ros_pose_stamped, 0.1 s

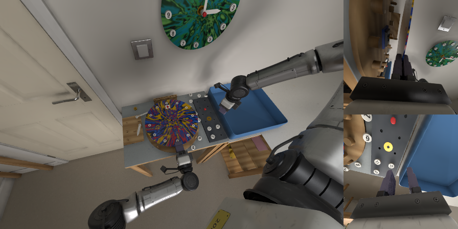R 280 -513 121, 1 0 -100, 0 -100 0, 30. L 324 -202 68, 87 -49 -1, 1 0 100, 2. Base. Head -43 59. Camera 209 -46 692, 37 -35 -86, -69 -73 0
right_pose: {position: {x: 0.2804, y: -0.5125, z: 0.1215}, orientation: {x: -1.000, y: -0.002, z: -0.003, w: 0.000}}
right_gripper: {position: 0.0300}
left_pose: {position: {x: 0.3243, y: -0.2024, z: 0.0681}, orientation: {x: 0.614, y: 0.358, z: 0.354, w: 0.608}}
left_gripper: {position: 0.0020}
base: {forward: 0.0000, left: 0.0000, turn_left: 0.000}
head: {pan: -0.758, tilt: 1.038}

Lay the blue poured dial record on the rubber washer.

right_pose: {position: {x: 0.2806, y: -0.5124, z: 0.1213}, orientation: {x: -1.000, y: -0.002, z: -0.003, w: 0.000}}
left_pose: {position: {x: 0.3243, y: -0.2023, z: 0.0628}, orientation: {x: 0.610, y: 0.351, z: 0.356, w: 0.614}}
left_gripper: {position: 0.0003}
head: {pan: -0.759, tilt: 1.037}
